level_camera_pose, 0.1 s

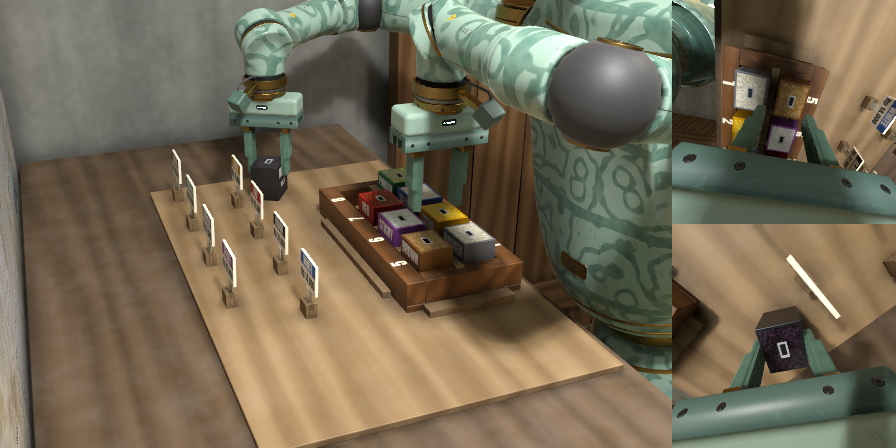R -115 482 1264, 0 100 0, -98 0 19, 45. L 121 407 949, -1 100 1, -94 -1 -34, 45. Base. Camera 541, 0 42 91, 100 1 0
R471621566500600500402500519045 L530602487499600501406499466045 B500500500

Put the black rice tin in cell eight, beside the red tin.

R472616566500600499402500519036 L536600475499600500406500466045
